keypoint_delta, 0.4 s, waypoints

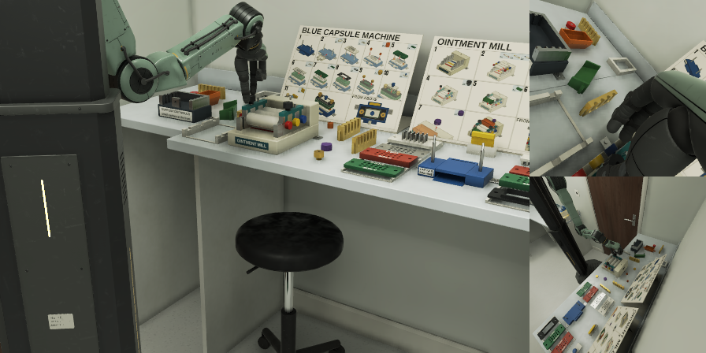R -50 402 1755, 1 99 12, 11 -12 99, 42, tips 19 23 149, 31 84 150, 8 84 150, -14 49 80. Base. Camera 533, 0 35 94, 100 1 0

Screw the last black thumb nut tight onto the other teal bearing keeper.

R505500537505495483489508464t501511498m500501500r500500499 B500500500
